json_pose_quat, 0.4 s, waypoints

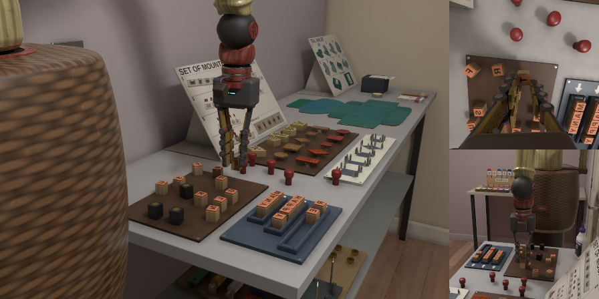R 607 0 66, 0 0 -100, 19 -98 0, 19. Camera -181 -488 395, 79 52 -32, 55 -84 1
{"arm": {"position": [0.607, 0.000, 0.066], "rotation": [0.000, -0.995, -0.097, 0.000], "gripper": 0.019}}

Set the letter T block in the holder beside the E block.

{"arm": {"position": [0.532, -0.146, 0.079], "rotation": [0.001, -0.999, -0.049, 0.002], "gripper": 0.012}}
